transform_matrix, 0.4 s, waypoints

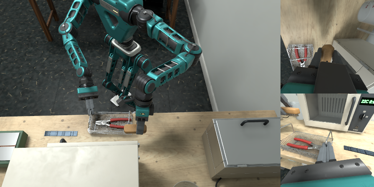R 535 321 67, 52 80 -30, 85 -47 22, 4. L 455 566 137, 37 22 -90, 65 63 43, 38. Camera 714 815 923, -41 -39 -83, -69 73 0
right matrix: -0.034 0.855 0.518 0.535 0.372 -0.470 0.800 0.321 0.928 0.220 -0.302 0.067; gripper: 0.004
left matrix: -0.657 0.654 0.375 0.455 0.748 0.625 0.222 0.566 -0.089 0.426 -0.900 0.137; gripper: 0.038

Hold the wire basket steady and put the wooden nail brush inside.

right matrix: -0.033 0.855 0.518 0.535 0.373 -0.470 0.800 0.321 0.927 0.219 -0.303 0.067; gripper: 0.000
left matrix: -0.646 0.662 0.380 0.495 0.758 0.617 0.213 0.440 -0.094 0.426 -0.900 0.129; gripper: 0.028
